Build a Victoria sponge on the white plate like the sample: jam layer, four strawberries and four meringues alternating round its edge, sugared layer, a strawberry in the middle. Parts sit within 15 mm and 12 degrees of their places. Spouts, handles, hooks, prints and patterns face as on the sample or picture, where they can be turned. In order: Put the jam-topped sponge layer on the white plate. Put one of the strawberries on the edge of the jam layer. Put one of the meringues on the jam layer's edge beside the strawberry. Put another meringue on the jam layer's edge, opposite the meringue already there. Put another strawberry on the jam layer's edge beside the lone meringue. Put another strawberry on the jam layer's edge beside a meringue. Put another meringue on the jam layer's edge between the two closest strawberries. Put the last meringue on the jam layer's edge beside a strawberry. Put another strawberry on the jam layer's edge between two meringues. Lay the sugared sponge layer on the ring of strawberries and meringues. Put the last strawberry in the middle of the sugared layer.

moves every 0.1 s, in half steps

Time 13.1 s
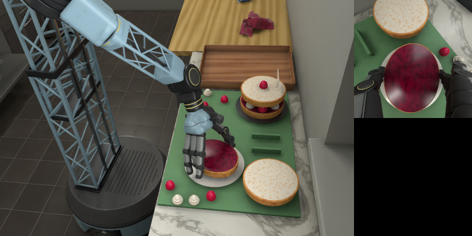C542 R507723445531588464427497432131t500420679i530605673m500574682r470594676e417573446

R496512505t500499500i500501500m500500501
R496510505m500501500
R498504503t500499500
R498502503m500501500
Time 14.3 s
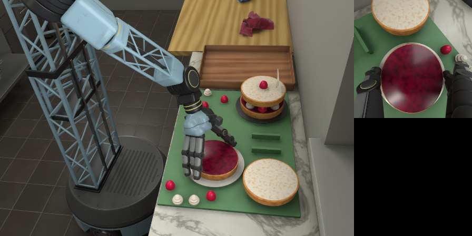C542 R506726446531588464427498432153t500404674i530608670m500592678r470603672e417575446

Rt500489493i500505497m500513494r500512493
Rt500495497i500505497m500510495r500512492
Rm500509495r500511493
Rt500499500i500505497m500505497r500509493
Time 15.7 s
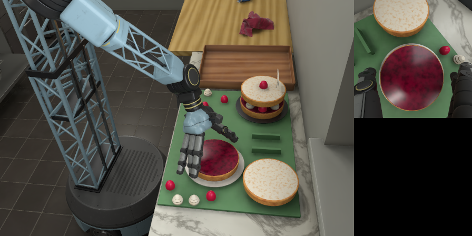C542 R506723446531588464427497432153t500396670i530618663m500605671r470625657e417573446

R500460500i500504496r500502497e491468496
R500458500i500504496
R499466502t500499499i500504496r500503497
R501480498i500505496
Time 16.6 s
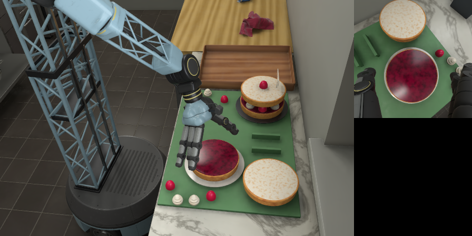C542 R506715446531588464427497432153t500396669i530622660m500605671r470626656e416565445

R498500499e546464512
Rt500502501i500501499e554456515
Rt500502501e558458519
Re563458522
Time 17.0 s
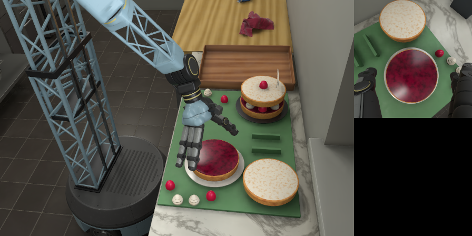C542 R506715446531588464427498431153t500398671i530620662m500605671r470626656e426557448

Rt500502501i500501499e562462524
Rt500502501e561466525
Rt500502501e554468525
Rt500502501i500502499e557474528
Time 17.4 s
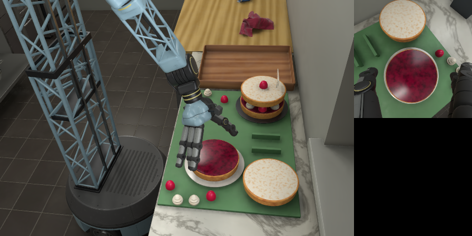C542 R506715446531588464427498431153t500400671i530618663m500605671r470626656e438550453

R498500499e556472529
Re553474530
Rt500501501e554480531
Ri500503497e552478531
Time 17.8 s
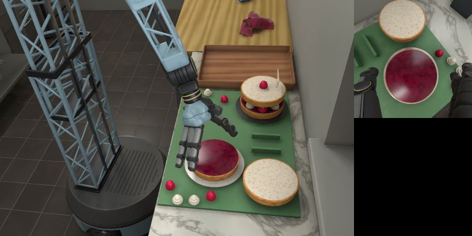C542 R506715446531588464427498431153t500401672i530619661m500605671r470626656e449545459

Ri500504497e549480532
Rt500504502i500505496m500492504r500499500e548482533
R499498512t500511504m500482507e548486533
R494502531497502500500t500514503m500480506e538492526
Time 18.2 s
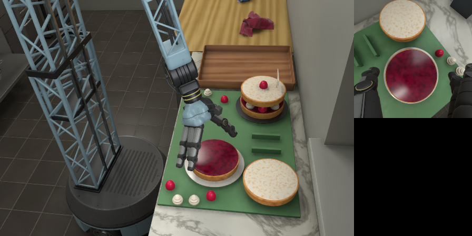C542 R506715447531588465427498431153t500405674i530625657m500597675r470622659e458542465

R489504554496502499500t500514502m500482503e530504517
R484506575494502498500t500512500m500487501
R483506590492502497500t500510500m500489500
R481508598492502497500t500508500m500489500
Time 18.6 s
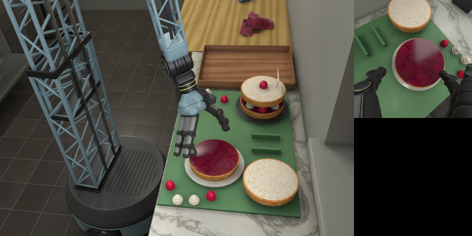C542 R503716462532586461426497433133t500421676i530625657m500577678r470620661e464544468

R482506601490502497500t500506500m500489500
R480506600490502497500t500506500m500489500
R482506601491502496500t500506500m500489500
R480508600491502496500t500507500m500489500r500505495
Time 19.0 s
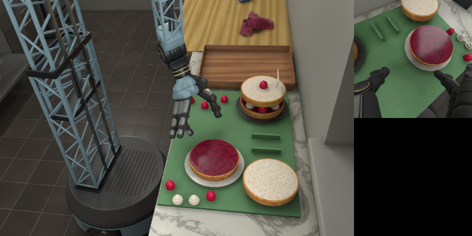C542 R500717480533583455425494434115t500427676i530625657m500565678r470619662e473552473

R480508600491502496500t500508499m500488500
R482508601491500496500t500508499m500488500
R482508601490502497500t500509499m500488497
R482508601490502497500t500509500m500488492
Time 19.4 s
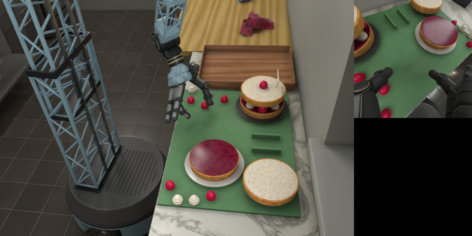C542 R496718502535579450424492435092t500436676i530625657m500551678r470619662e484566482

R481510598491502496500t500509500m500489487
R481512596492502497500t500510500m500490485
R484516585494500498500t500509500m500496492
R489518569497500498500t500510496m500496495
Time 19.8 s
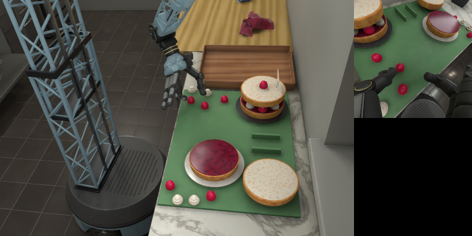C542 R492721525536575444423490437065t500447676i530625657m500535662r470619662e493581494

R492518544t500511491
R497514518498500499500t500511486
Rt500511485
R501502498t500506496i500499501m500498499r500505496
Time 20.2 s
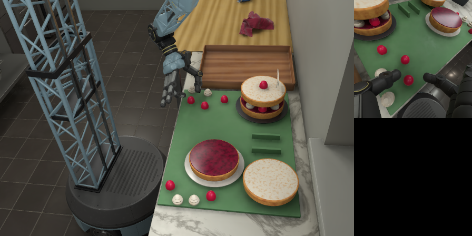C542 R491724531537574443423490437049t500461663i530625657m500533661r470619662e495587499

Rt500500502i500496504m500494498r500501499
R500500500t500497501i500500499m500499500r500505495
Rt500501496i500501499m500501500
R502510504t500500498i500502498m500501500
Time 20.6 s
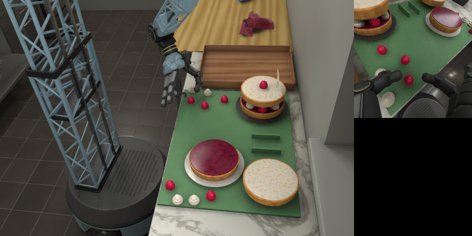C542 R491724531537574443423490437045t500462662i530622659m500530660r470619662e495587499

R506524509t500502497i500502499m500502500r500505496
R506534509
R501534506500500503500
R500528500t500501499r500504496
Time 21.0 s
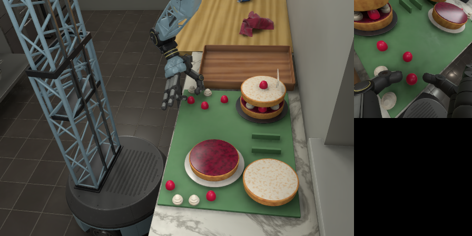C542 R492730532536574443423489437045t500464658i530624658m500533660r470622659e496592501

R500518500
R500510500i500502498
Rr500504496
Rr500503497
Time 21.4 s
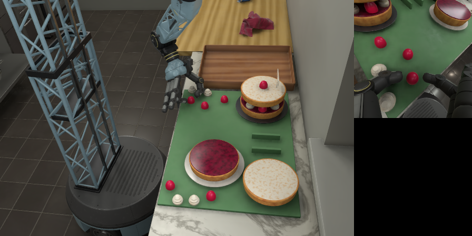C542 R492733532536574443423489437045t500464658i530623659m500533660r470621660e495595502

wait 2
R500500500
R500502500r500503497
R500506500
R500506500
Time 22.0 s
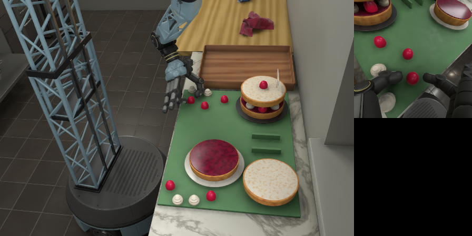C542 R492734532536574443423489437045t500464658i530623659m500533660r470619662e495595502

R500506500r500503497
R500506500
R500506500r500503497
R500506500r500503497
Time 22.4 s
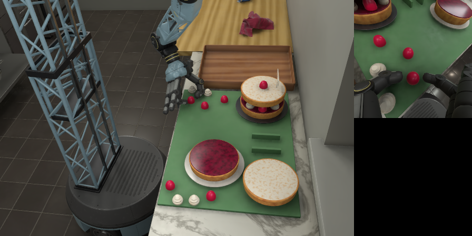C542 R492735532536574443423489437045t500465657i530623659m500533660r470618663e495596502

R500500500r500503497
hold
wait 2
Rr500506495
hold
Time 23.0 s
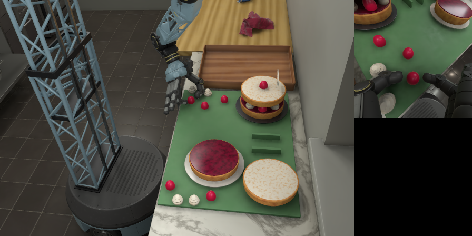C542 R492735532536574444423489437045t500465657i530623659m500533660r470616664e495596502

R498498499t500504500i500502498m500498500r500509492
R498496499500500497500t500507500m500495500
R498494499
Rm500495500
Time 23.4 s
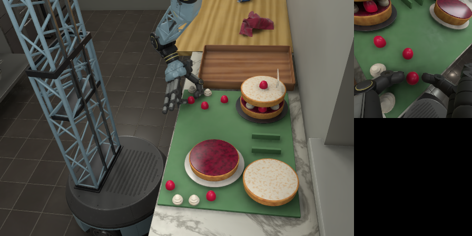C542 R492734532537574444423490437036t500470658i530622659m500529660r470620661e495596502

Rt500503500m500495500
R500498500
Rt500503500m500496500
Rt500503500m500496500
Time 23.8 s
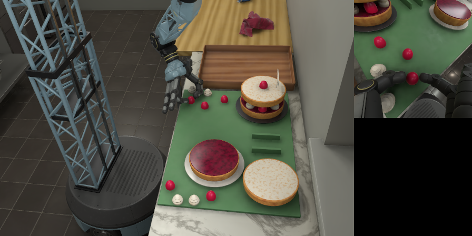C542 R492733532537574443423490437029t500472658i530622659m500524660r470620661e495595502

Rt500503500m500496500
Rt500503500m500496501
Rt500504500m500496501
Rt500500499m500499499r500504496
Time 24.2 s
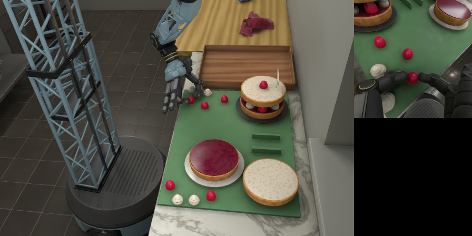C542 R492733532537574443423490437023t500475659i530622659m500521661r470620661e495595502

Rt500501498i500499500m500496497r500501499
Ri500496503r500498502
Rt500503499i500495504m500495499r500496503
R500496500i500497503m500496499r500496503
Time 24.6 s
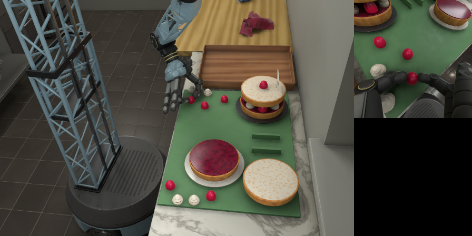C542 R492733532537574443423490437022t500475658i530614666m500519659r470617664e495595502

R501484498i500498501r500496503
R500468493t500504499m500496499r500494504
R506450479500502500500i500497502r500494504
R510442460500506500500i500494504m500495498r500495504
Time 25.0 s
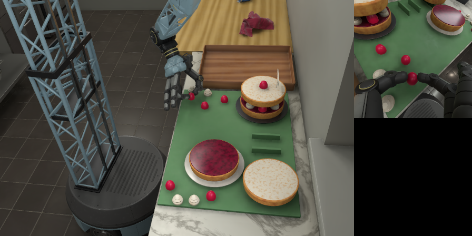C542 R493725529536574443422490438021t500476658i530612667m500519660r470610668e495589499

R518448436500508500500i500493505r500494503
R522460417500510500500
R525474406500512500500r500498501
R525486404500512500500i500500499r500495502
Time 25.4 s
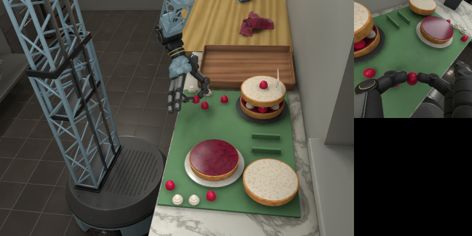C542 R496718513532574441418490443020t500476658i530606672m500519660r470605671e489574489

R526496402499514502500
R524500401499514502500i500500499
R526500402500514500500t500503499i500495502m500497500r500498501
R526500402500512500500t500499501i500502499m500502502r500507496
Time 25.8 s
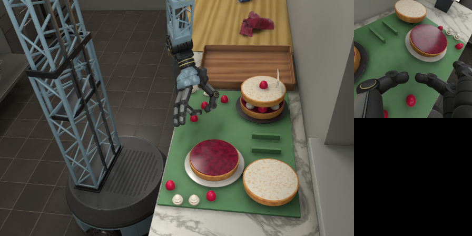C542 R502718492526574438413489452013t500479657i530604671m500515658r470600673e482565481

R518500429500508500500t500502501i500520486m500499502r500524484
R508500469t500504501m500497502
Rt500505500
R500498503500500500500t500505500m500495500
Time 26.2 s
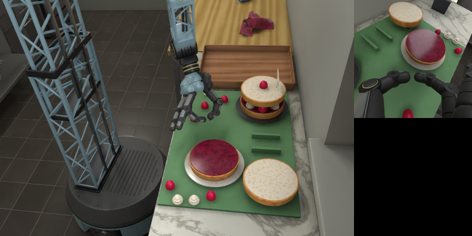C542 R504718483524574437411489455007t500482658i530623658m500512660r470623658e479562478

Rt500505500i500502498m500495500
Rt500504500m500495500r500501499
R496502509500496500500t500497500m500506500
R485506526498486499500t500493500m500511500
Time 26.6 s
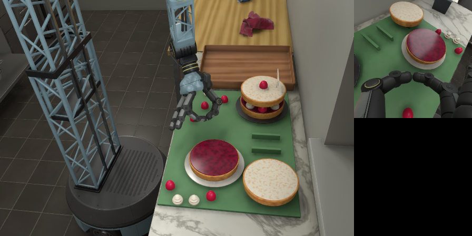C542 R503718484525574437412489453004t500484658i530625657m500511660r470624657e479563478

R476510539497476498500t500489500m500515500
R472510547495468496500t500488501m500514500
R473512550495464496500t500488500m500513500
R472514551495464496500t500488501m500511500
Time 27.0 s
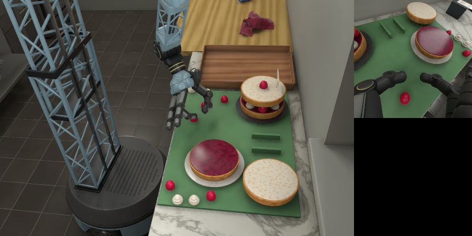C542 R498720494541571443426489434033t500472658i530625657m500528660r470625657e482568481

R471518548495466496500
R472524547497472498500
R480526537497482498500t500498500
R490518517500492497500t500499499
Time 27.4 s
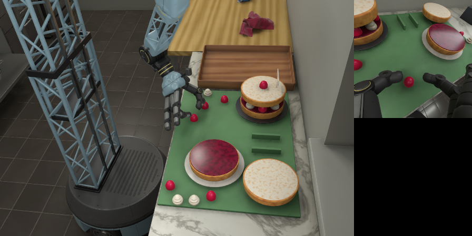C542 R493725503552569449439488422045t500465658i530625657m500533660r470625657e485578485

R498510503
R501504498500500500500
hold
hold
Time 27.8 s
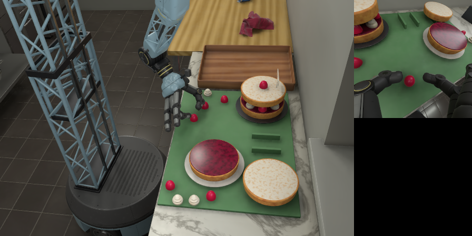C542 R493726503552569450439489422045t500465658i530625657m500533660r470625657e485580485

hold
R499494502500488500500
R499490504500476500500
R501488506500472500500
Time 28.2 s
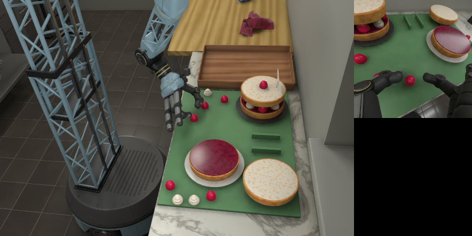C542 R493725504556569454446488417045t500465658i530625657m500533660r470625657e486578485

R502492504500472500500
R501500506500476500500
R501506506500482500500
R502508504
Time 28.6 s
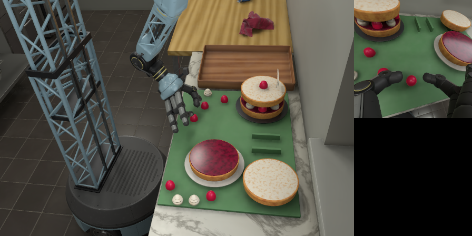C542 R494725505563569465462488408045t500465658i530625657m500533660r470625657e487577487

R502508501
R499506502
hold
R500500500
hold
R500502500m500498500
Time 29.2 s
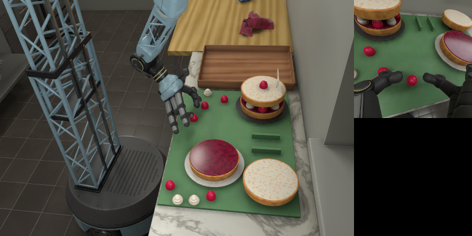C542 R494726506563569465462488408045t500465658i530625657m500533660r470625657e487578487

R496514499503498500500t500503500m500495500
R491526498m500495500
R493530500t500506500m500495500
R496528502t500506500m500495500
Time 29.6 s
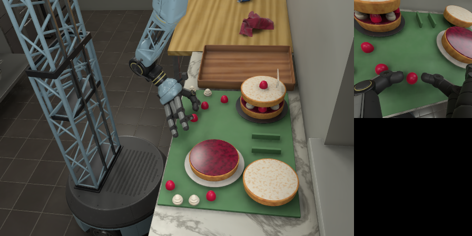C542 R493730505564569466463490408038t500467658i530625657m500528660r470625657e486582486

R499520502m500495500
R500512500t500504500m500495500
R498506499t500503500m500495500
Rt500503500m500495500
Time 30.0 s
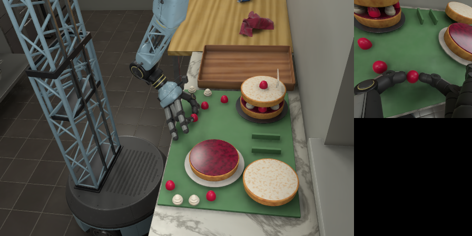C542 R493734505564569466463489408027t500472658i530625657m500522660r470625657e486585486

Rt500503500m500495500
Rt500501500m500498500
Rt500501499i500498502m500497498r500498501
Rt500502498i500493506m500495497r500493506
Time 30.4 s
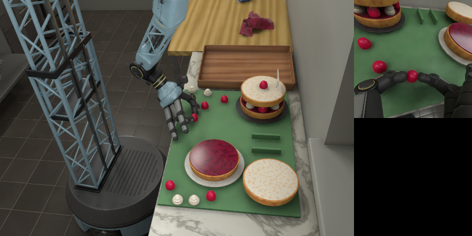C542 R493733505564569466463489408023t500474659i530625657m500520661r470624657e486585486

Rr500493506
Rt500504498i500492506m500494498r500492506
R500496500i500492506m500495498r500492506
R501484498i500492506r500492506
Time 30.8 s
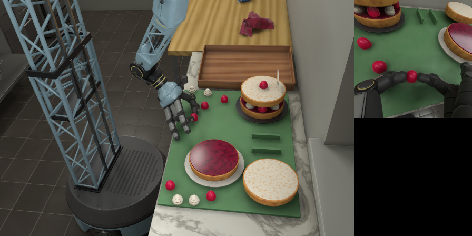C542 R493733505564569466463489408023t500473658i530617663m500519660r470618662e486585486

R504468495500502500500i500492505r500492505
R509450482500512500500i500492505r500492505
R515440466500522500500i500492505r500492505
R518448453500532500500i500492504m500495498r500493504e491436486
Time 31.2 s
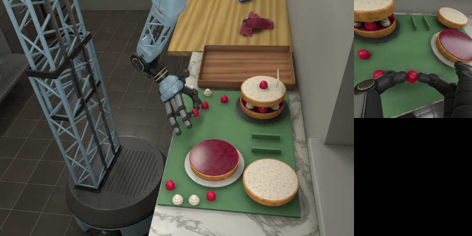C542 R494725503562569463457489410022t500474658i530607670m500519660r470608669e485575484

R524462445498536499500i500494503r500493504
R526476442497538500500
R524486441499538502500
R523494442499538502500
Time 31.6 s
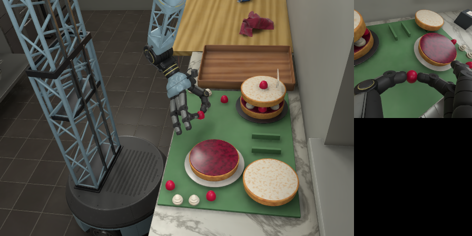C542 R498718491550569447435489425022t500474658i530600673m500519660r470601673e483565481

R525498444500538500500
R526500442500538500500
R527500438499538502500
R528502436499538502500
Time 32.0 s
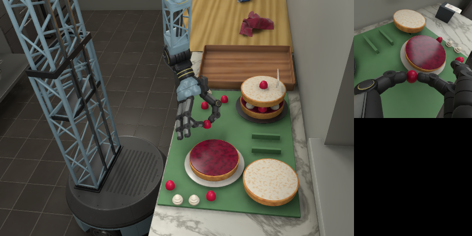C542 R504718476530569434415489449022t500474658i530600673m500519660r470600674e481563479

R529506434499538502500
R525512439500530500500
R521518448500520500500
R511516468
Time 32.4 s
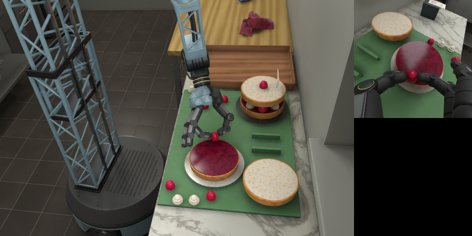C542 R509720462515569429406488469022t500474658i530600673m500519660r470600674e480564478

R504510491
hold
hold
hold
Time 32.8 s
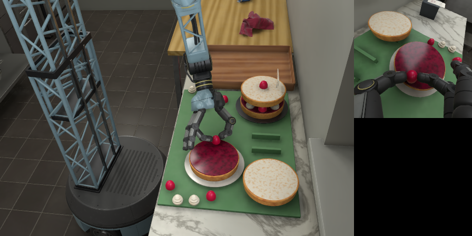C542 R510721461514569429405488470022t500474658i530600673m500519660r470600674e480565478

R500504503t500503499m500496499
R501508506t500501500m500499500
R502508504t500499500m500501500
R500506500
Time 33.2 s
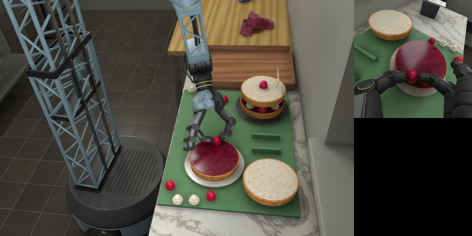C542 R510723462514569429405488470022t500474658i530600673m500519660r470600674e480566479

Rt500498500m500501500
R499498502t500498500m500502500
R500486507t500496500m500504500
R498474516t500493500i500508496m500509500r500508496
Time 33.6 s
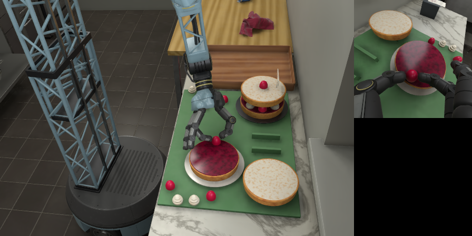C542 R510721463514569429405488470028t500471658i530600673m500522660r470600674e480566479

R490466540500492500500t500491501i500515491m500511500r500515491
R485466566500482500500t500494501i500518488m500509500r500516490
R481474586500472500500t500497500i500515489r500515489
R479486594500466500500t500500499i500511492r500511491
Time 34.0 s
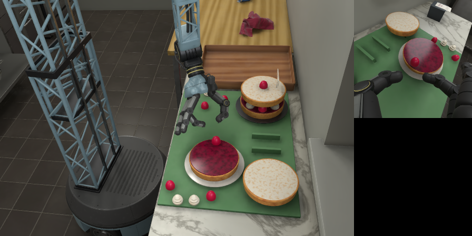C542 R507715478525569432411488456045t500464658i530619661m500532660r470618662e483560482

R479492592500464500500
R480496587500462500500i500503497r500504496
R481500583500462500500i500501499
R481502583501462498500i500501499
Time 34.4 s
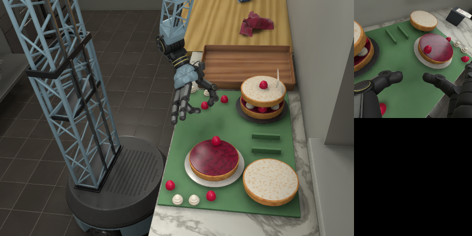C542 R503714495540569440425488435045t500465657i530623658m500532660r470623657e488563487

R481500578501462498500
R483500577500462500500r500501500
R484500575500464500500
R483500577501464498500
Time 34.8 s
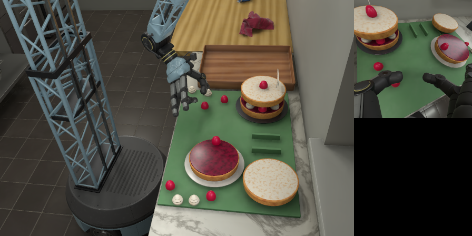C542 R500714512555569454445488417045t500465657i530624657m500532660r470626656e493568494

R483500577501462498500
R483502577500462500500
R482504581500462500500
R481508586501464498500
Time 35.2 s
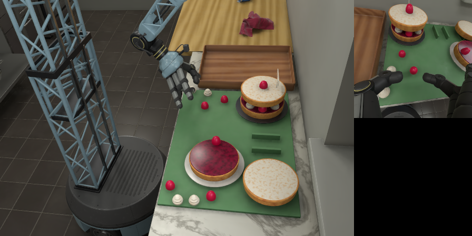C542 R496715529566569471471488405045t500465657i530624657m500532660r470625657e499573503

R481518588501464498500
R481530586500466500500
R486542565500474500500e520556553
R493548540500482500500
